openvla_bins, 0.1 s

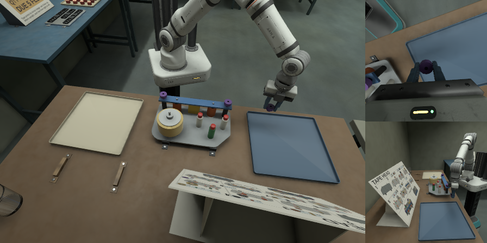R 387 -64 802, -1 61 79, 93 29 -21, 31. Base. Camera 721, 2 -61 -79

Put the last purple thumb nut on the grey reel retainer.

110 127 124 128 128 128 0 128 128 128
